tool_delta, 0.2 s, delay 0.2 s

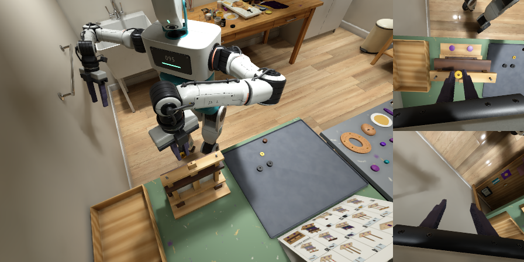R -550 641 678, -16 94 -30, 88 0 -47, 66. L -92 540 300, 0 100 2, 83 -1 56, 20. Base. Camera 906, -7 81 59, 100 8 0

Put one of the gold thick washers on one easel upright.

R500500500500500500500 L478426507501499505490 B500500500
